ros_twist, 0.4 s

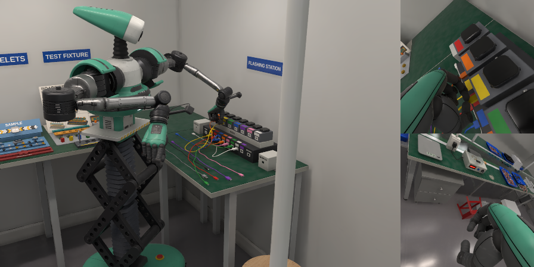R 374 -361 251, 0 0 -100, 26 -97 0, 8, tips 18 30 107, 18 64 108, 6 44 74, -10 40 66, -21 39 60. L 266 543 110, 8 -3 -100, 79 -60 8, 0, tips 15 -41 107, 20 -55 109, 6 -44 64, -10 -42 57, -22 -41 52. Base. Camera 935 -1410 763, -35 88 -32, 93 37 0

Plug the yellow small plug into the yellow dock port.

right_twist: {linear: {x: 0.000, y: 0.000, z: 0.000}, angular: {x: 0.00, y: 0.00, z: 0.00}}
right_gripper: {position: 0.008}
right_thumb: {thumb_x: 0.000, thumb_y: 0.000, thumb_z: 0.000}
right_index: {index_x: 0.000, index_y: 0.000, index_z: 0.000}
right_middle: {middle_x: 0.000, middle_y: 0.000, middle_z: 0.000}
right_ring: {ring_x: 0.000, ring_y: 0.000, ring_z: 0.000}
right_little: {little_x: 0.000, little_y: 0.000, little_z: 0.000}
left_twist: {linear: {x: -0.008, y: -0.012, z: -0.001}, angular: {x: 0.00, y: 0.00, z: 0.00}}
left_gripper: {position: 0.012}
left_thumb: {thumb_x: -0.003, thumb_y: 0.054, thumb_z: 0.014}
left_index: {index_x: -0.008, index_y: -0.055, index_z: 0.016}
left_middle: {middle_x: 0.000, middle_y: 0.000, middle_z: 0.015}
left_ring: {ring_x: 0.000, ring_y: 0.003, ring_z: 0.009}
left_little: {little_x: -0.001, little_y: 0.005, little_z: 0.012}
cmd_vel: {linear: {x: 0.002, y: 0.001}, angular: {z: -0.003}}
